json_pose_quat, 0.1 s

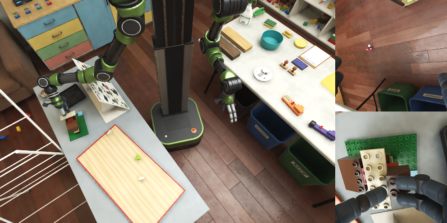R 113 -754 929, 8 1 -100, -98 -20 -8, 10, tips 0 -14 129, 12 14 132, -12 13 132. L 369 236 953, 55 3 -84, -83 -5 -55, 126, tips 0 75 145, 12 -74 147, -12 -73 147. Base. Camera 886 -203 2107, -47 7 -88, 20 98 -3
{"right": {"position": [0.113, -0.754, 0.929], "rotation": [0.030, -0.775, 0.630, -0.029], "gripper": 0.010, "thumb": [0.000, -0.014, 0.129], "index": [0.012, 0.014, 0.132], "middle": [-0.012, 0.013, 0.132]}, "left": {"position": [0.369, 0.236, 0.953], "rotation": [0.208, -0.696, 0.659, -0.198], "gripper": 0.126, "thumb": [0.000, 0.075, 0.145], "index": [0.012, -0.074, 0.147], "middle": [-0.012, -0.073, 0.147]}, "base": [0.000, 0.000, 0.000]}

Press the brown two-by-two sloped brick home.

{"right": {"position": [0.114, -0.754, 0.936], "rotation": [0.033, -0.775, 0.630, -0.030], "gripper": 0.015, "index": [0.012, 0.019, 0.136], "middle": [-0.012, 0.019, 0.137]}, "left": {"position": [0.369, 0.235, 0.953], "rotation": [0.209, -0.695, 0.659, -0.197]}}
